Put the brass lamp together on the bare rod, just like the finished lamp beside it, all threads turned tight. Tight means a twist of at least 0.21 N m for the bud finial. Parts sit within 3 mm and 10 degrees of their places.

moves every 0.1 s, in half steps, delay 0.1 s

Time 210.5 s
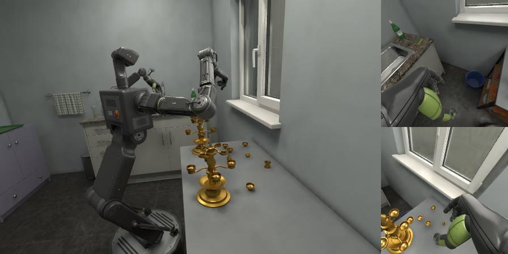C516 R537522531485592535590498543035t515513624i515581625m506544574r490540566l479539559e511534447 L424538657520592467446482418041t515492624i515415626m506456574r490460566l479461559e339529639

B525531547
B516520532
B507509515
hold
hold
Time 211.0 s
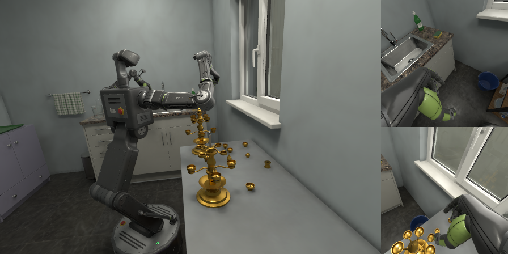C516 R531521564481593533584498554035t515513624i515581625m506544574r490540566l479539559e516533482 L402537673524592470457483412041t515492624i515415626m506456574r490460566l479461559e318528647

hold
hold
hold
hold
hold
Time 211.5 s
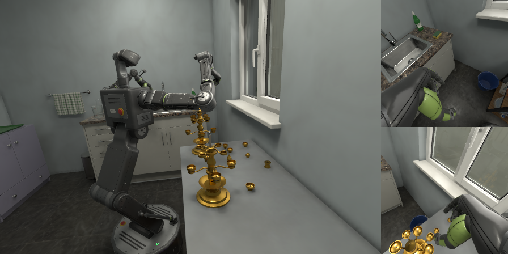C516 R532522563481592533584498553035t515513624i515581625m506544574r490540566l479539559e517534482 L404537673524592470457483412041t515492624i515415626m506456574r490460566l479461559e319529647

hold
hold
R502504494500504500500t500501500i500499500
R506510496500506500500t500505500i500495500m500500499
R509518492500508500500t500501500i500499500m500499500
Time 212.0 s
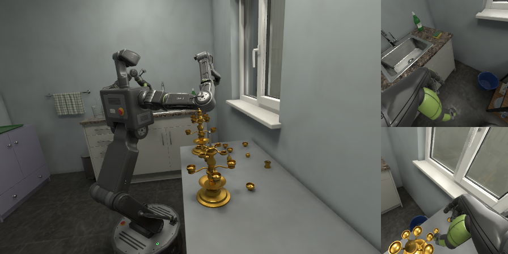C516 R532522563482592534585498552034t515513624i515580625m506544574r490540566l479539559e516533481 L404537673524592470457483412041t515492624i515415626m506456574r490460566l479461559e318529647

R517530487500508500500
R533554477500510500500e502590532
R545574471500514500500e486592510
R550584464498516499500e475584494
R551584460498514499500m500501500e468572483
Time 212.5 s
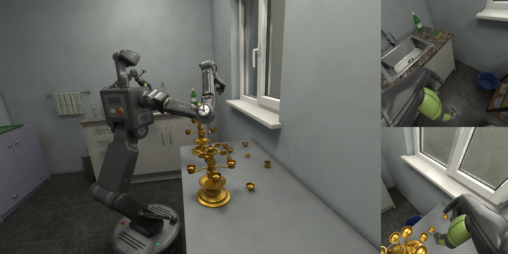C516 R543539557485592536591499541032t515514624i515580625m506543574r490540566l479539559e514555484 L404537673524592470457483412041t515492624i515415626m506456574r490460566l479461559e318529647

R550582462498514499500e464568486
R552582462498514499500e465566493
R554582465501514498500e463562496
R554582463501514498500
R555578461498516499500
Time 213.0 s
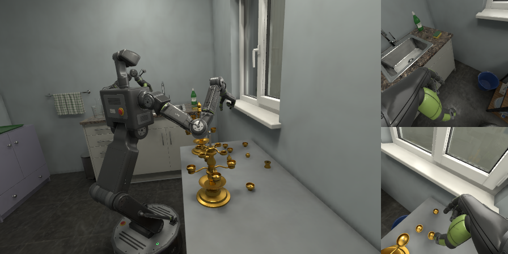C516 R556559548489592537595499531033t515514624i515580625m506544574r490540566l479539559e506570482 L404537673524592470457483412041t515492624i515415626m506456574r490460566l479461559e318529647

R556578457498518499500
R557572453500520500500
R557570449500524500500
R557564443498526499500
R555558436499526497500
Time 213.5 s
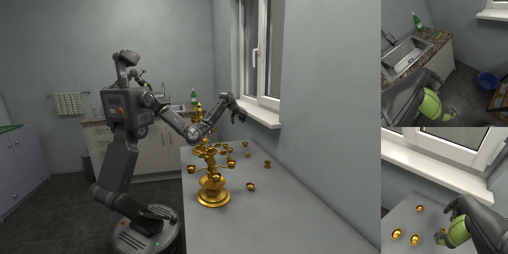C516 R573580535496592538599500512033t515514624i515580625m506544574r490540566l479539559e498580481 L404537673524592470456483412041t515492624i515415626m506456574r490460566l479461559e318529647

R553554429499524497500
R548556425500522500500
R546558424500520500500
R543560426498518499500
R541562427498516499500
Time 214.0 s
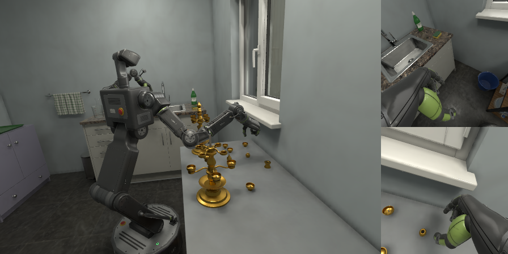C516 R587596515503592538600500492033t515514624i515580625m506544574r490540566l479539559e494583481 L404537673524592470457483412041t515492624i515415626m506456574r490460566l479461559e318529647

R539562426501514498500
R538564428501514498500
R537564432498514499500
R533556443498514499500
R528548454499512497500
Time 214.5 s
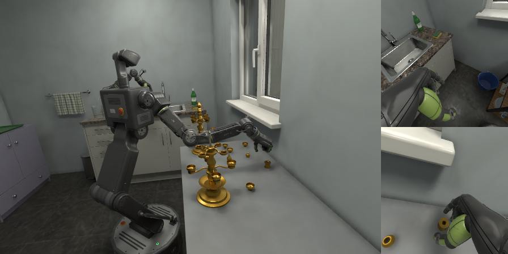C516 R599616495508593537597501478033t515514624i515580625m506544574r490540566l479539559e496582482 L404537673524592470457483412041t515492624i515415626m506456574r490460566l479461559e318529647

R521538469499512497500
R513528481500512500500
R505512491
hold
hold
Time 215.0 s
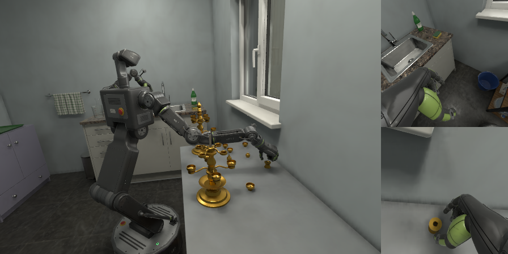C516 R603623490511593536596500471033t515514624i515580625m506544574r490540566l479539559e498581484 L404537673524592470457483412041t515492624i515415626m506456574r490460566l479461559e318529647

hold
hold
R496496501
R495496503
hold
R497496501
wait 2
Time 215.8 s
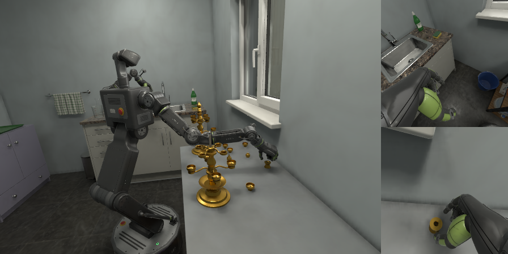C516 R603623491511593536596500471033t515514624i515580625m506544574r490540566l479539559e498581484 L404537673524592470457483412041t515492624i515415626m506456574r490460566l479461559e318529647

R500512506499500497500t500505500i500496500
R502530513
R501540515499500497500i500496500
R503538511t500504500i500496500
R500528506
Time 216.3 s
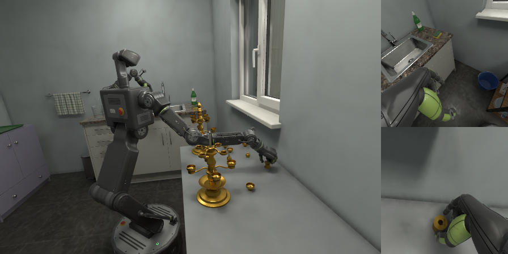C516 R604630493512593535596499471026t515519624i515575625m506544574r490540566l479539559e498582486 L404537673524592470457483412041t515492624i515415626m506456574r490460566l479461559e318529647

R497516501t500503500i500497500
Rt500503500i500497500
R498500499t500503500
Rt500504500i500497500
Rt500504500
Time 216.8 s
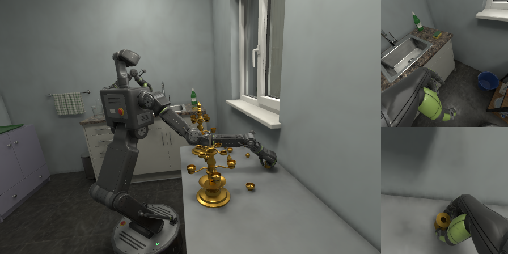C516 R604634494512593535596499471019t515523624i515571625m506544574r490540566l479539559e499583488 L404537673524592470457483412041t515492624i515415626m506456574r490460566l479461559e318529647

Rt500504500i500497500
Rt500504500
Rt500499500i500497500
Ri500497501
hold
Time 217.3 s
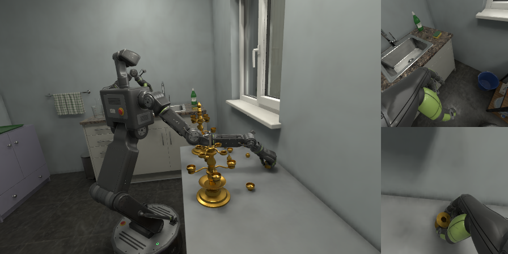C516 R604634494512593535596499471014t515527624i515567625m506544574r490540566l479539559e499583488 L404537673524592470457483412041t515492624i515415626m506456574r490460566l479461559e318529647

Ri500496500
Rt500503500i500497499
Rt500508499i500493498m500500498r500500499l500500499
Rt501513497i502489497m500500497r500500497l500500497
Rt500510497i501491497m500500497
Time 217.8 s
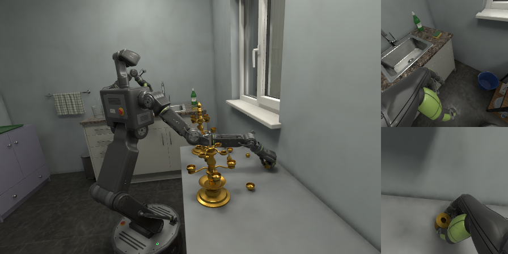C516 R604634494512593535596499471011t515528624i515564625m507544573r490540565l479539559e499583488 L404537673524592470457483412041t515492624i515415626m506456574r490460566l479461559e318529647

Rt500511497i501489497m500500497r500500497l501500497
Rm500500497r500500497
Rt501512497m500500497r500500497l501501498
Rm500500497r500500497l500500498
Rt501513497m500500497l500500498
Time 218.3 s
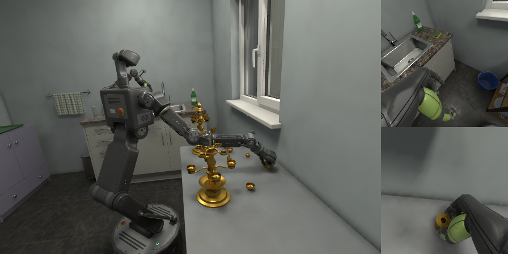C516 R604634494512593535596499471010t515528624i515562625m507544568r490540560l479540555e499583488 L404537673524592470457483412041t515492624i515415626m506456574r490460566l479461559e318529647

Ri502489497m500500497r500501497l500500498
Rm500500497l500501498
Rt501513496i502488496m500500497
R498494499t501514496m500501498r499501499l500501499
R498490499i502487496l500501499
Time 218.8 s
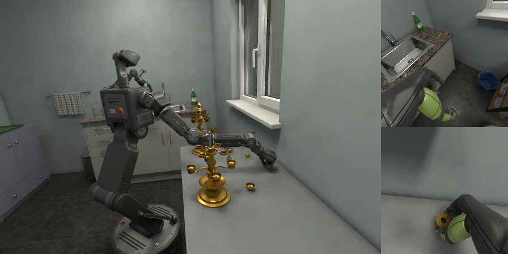C516 R604634494512593535596499471010t515528624i515562625m507545563r490541557l479541552e499583488 L404537673524592470457483412041t515492624i515415626m506456574r490460566l479461559e318529647

R498486499r500501499
R498482499r500502499
R496480499t501515496l500501500
R496476501
R494470504500496500500
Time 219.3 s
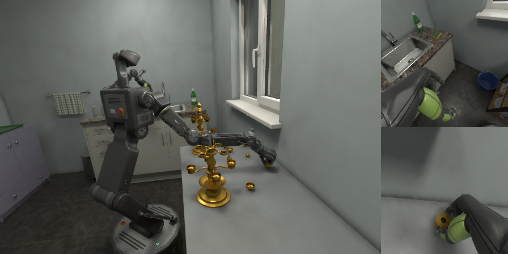C516 R604631494512593535596499471010t515529624i516563625m507545563r490543556l478542551e498583487 L404537673524592470457483412041t515492624i515415626m506456574r490460566l479461559e318529647

R492462510500494500500
R489452522500492500500i502486495
R483444534500490500500
R474436548500490500500
R468430559502488501500
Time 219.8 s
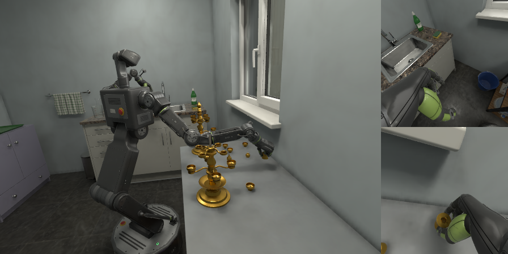C516 R601619500510593535597498477010t515529624i515563625m507545563r490543556l478542551e497583485 L404537673524592470457483412041t515492624i515415626m506456574r490460566l479461559e318529647

R466428565502488501500
R466428567500488500500e498498493
R464430570500488500500
R463430570502488501500
R463430570502488501500
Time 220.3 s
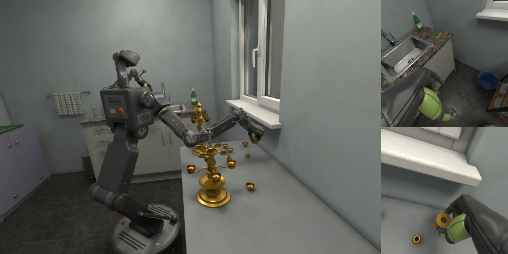C516 R592601518506593536599498488010t515529624i515562625m507545563r490543556l478542551e495584484 L404537673524592470457483412041t515492624i515415626m506456574r490460566l479461559e319529647

R464430570500486500500
R464432572500486500500
R464432572501486503500
R463432570501486503500
R463432570500486500500
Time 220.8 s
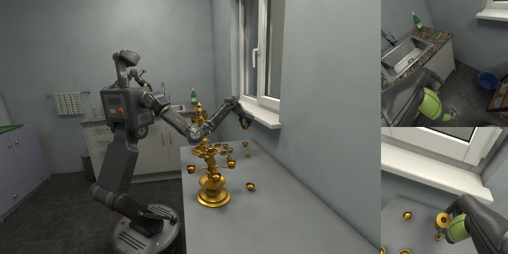C516 R582584538501593537600499500010t515529624i515562625m507545563r490543556l478542551e500581487 L404537673524592470457483412041t515492624i515415626m506456574r490460566l479461559e318529647

R464434572500486500500
R464432570500486500500
R464432570502484501500
R464432570502484501500
R464432570502482501500
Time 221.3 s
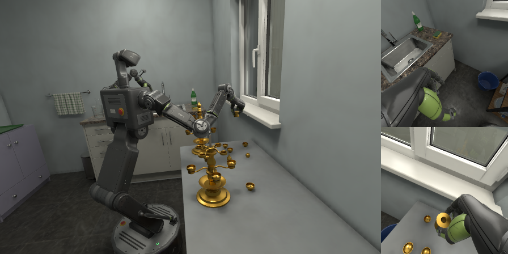C516 R573566557496593537599499513010t515529624i515562625m507545563r490543556l478542551e509572492 L404537673524592470457483412041t515492624i515415626m506456574r490460566l479461559e318529647

R464430570500482500500
R465430569500480500500
R468432565502480501500
R471438556502480501500
R476446547502482501500
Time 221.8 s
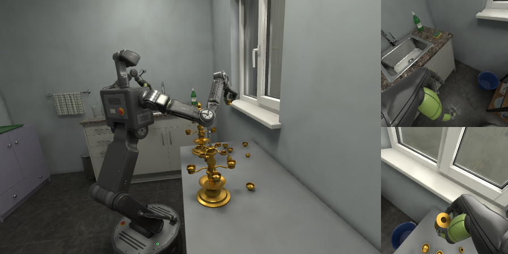C516 R564549576489593535595500531010t515529624i515562625m507545563r490543556l478542551e518560504 L404537673524592470457483412041t515492624i515415626m506456574r490460566l479461559e318529647

R479456537502486501500
R485466527500488500500
R491480514
R495492503503498499500
hold
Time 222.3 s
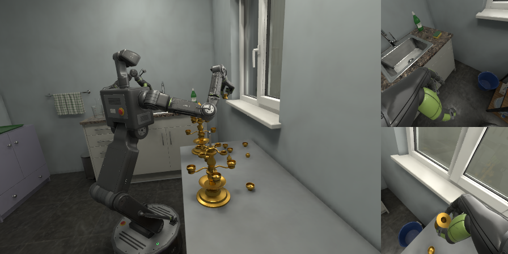C516 R560541584485593534591500540010t515529624i515562625m507545563r490543556l478542551e521555514 L404537673524592470457483412041t515492624i515415626m506456574r490460566l479461559e318529647

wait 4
R499498497
hold
hold
hold
B499500498
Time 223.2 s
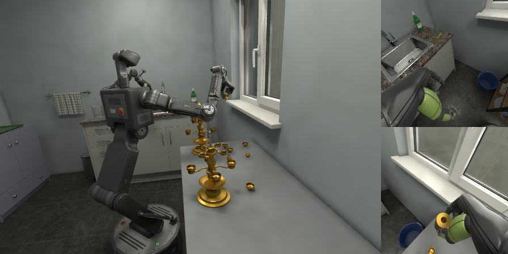C516 R560541583486593535592499540010t515529624i515562625m507545563r490543556l478542551e521555513 L404537673524592470457483412041t515492624i515415626m506456574r490460566l479461559e318529647

B497499491
B494498480
R497496495500500500500 B490497470
B486496460
B483496452
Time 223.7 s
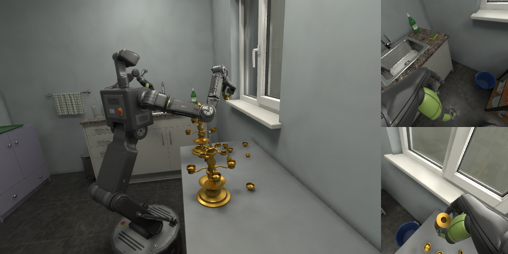C516 R561541573487593535594499535010t515529624i515562625m507545563r490543556l478542551e519555504 L410538670522592469452482414041t515492624i515415626m506456574r490460566l479461559e323529649

B480495443
B478495436
B476494430
B474494426
B473494423
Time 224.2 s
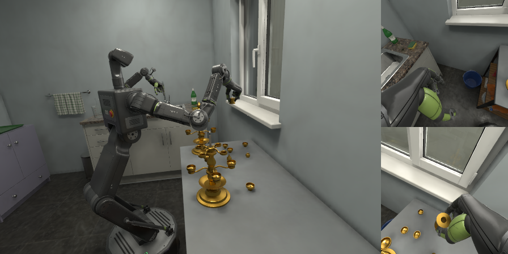C516 R561541524495593537599499514010t515529624i515562625m507545563r490543556l478542551e504555467 L434537652515592465434483427041t515492624i515415626m506456574r490460566l479461559e345529651

B473494421
B472494419
B472494420
B473494422
B475494426
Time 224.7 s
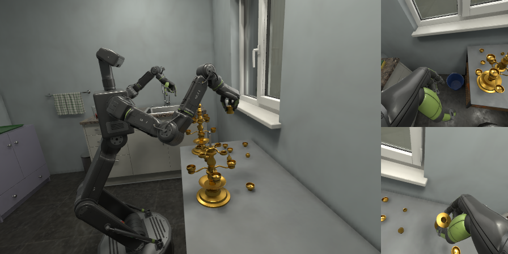C516 R543541461506593537599500484010t515529624i515562625m507545563r490543556l478542551e472555424 L460537621504592462416483449041t515492624i515415626m506456574r490460566l479461559e374529646

B476494430
B478494436
B480495442
B483496450
B486497460
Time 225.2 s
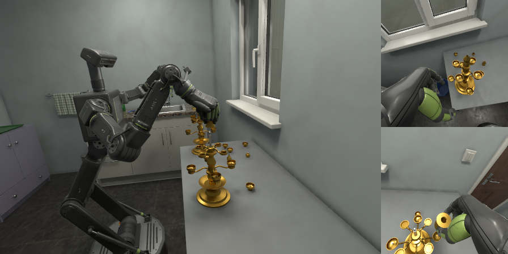C516 R511541411516593534591499458010t515529624i515562625m507545563r490543556l478542551e430555393 L475537587493593463405483474041t515492624i515415626m506456574r490460566l479461559e401529634

B489497470
B493498479
B497499489
hold
hold
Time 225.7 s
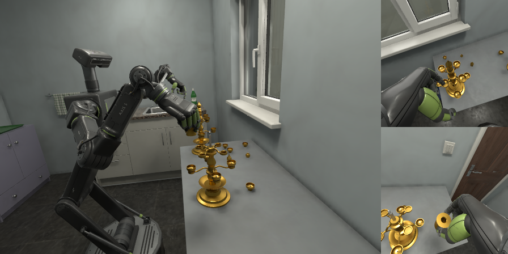C516 R498541397519593532587499450010t515529624i515562625m507545563r490543556l478542551e419555387 L477537576490593463403483482041t515492624i515415626m506456574r490460566l479461559e406529630

hold
hold
hold
hold
hold
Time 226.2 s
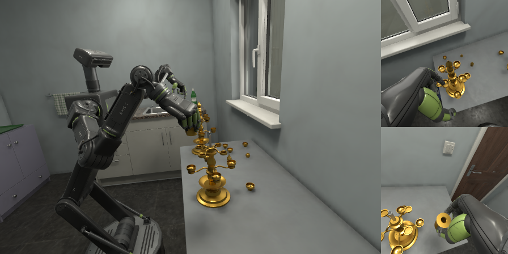C516 R498541398519593532587499450010t515529624i515562625m507545563r490543556l478542551e419555387 L477537576490592463403483482041t515492624i515415626m506456574r490460566l479461559e406529630

hold
hold
R499496504
R503496516t502515495i502487496
R511498531
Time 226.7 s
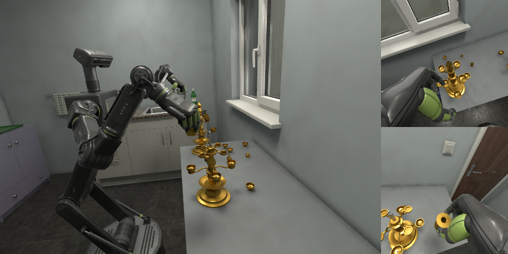C516 R499541398519593532587499450010t515529624i515562625m507545563r490543556l478542551e419555387 L477537576490592463403483482041t515492624i515415626m506456574r490460566l479461559e406529630

R520502549
R526504561
R533506574
R538508582
R540510584
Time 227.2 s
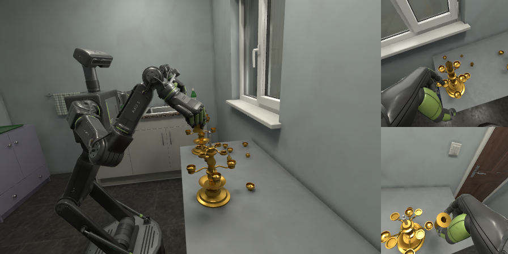C516 R505543411519593532587500450010t516529624i515563625m507545563r490543556l478542551e426556394 L477537576490592463403483482041t515492624i515415626m506456574r490460566l479461559e406529630

R537508581
R531506571
R525506559
R518508542
R512506527
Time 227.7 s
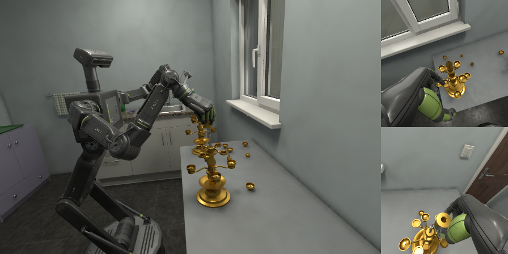C516 R515546431519593532587500450010t516529624i515563625m507545563r490543556l478542551e436557405 L477537577490592463403483482041t515492624i515415626m506456574r490460566l479461559e406529630

R505502512
hold
R496498499
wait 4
R497496497
hold
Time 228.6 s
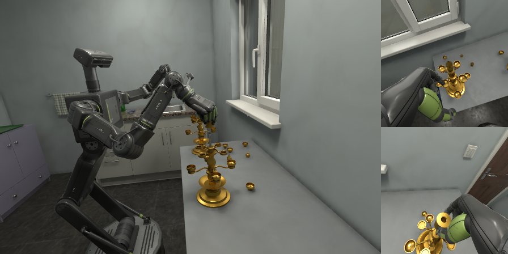C516 R517547435519593532587500451010t516529624i515563625m507545563r490543556l478542551e438557408 L477537577490592463403483482041t515492624i515415626m506456574r490460566l479461559e406529630

Rt500515496
hold
hold
R496506501499500497500
R496516501497498495500
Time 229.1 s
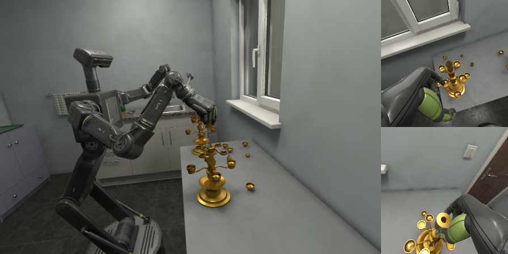C516 R517547435519593532587499450010t515529624i515563625m507545563r490543556l478542551e437558407 L477537577490592463403483482041t515492624i515415626m506456574r490460566l479461559e406529630

R496520499
R496520499
R498520499
R498520499
R497518501
